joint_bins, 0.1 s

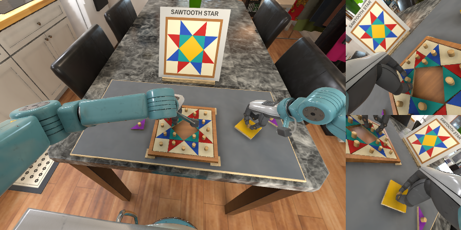R joints 50 57 -56 110 59 -56 13, 484 -227 953, 0 0 -100, 82 57 0, 0, tips 15 35 124, 16 57 125, 6 44 71. L joints 63 24 -77 110 24 -87 73, 478 42 956, 5 0 -100, -99 10 -5, 13, tips 15 -26 124, 15 -64 126, 7 -44 71. Torso joints 367. Base. Camera 124 10 1417, 62 8 -78, 13 -99 0

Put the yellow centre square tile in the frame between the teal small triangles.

131 127 129 131 128 122 131 0 128 128 128 128 128 128 128 128 128 129 131 130 132 131 127 126 31 128 126 129 128 128 128 128 128 129 128 128 128 128
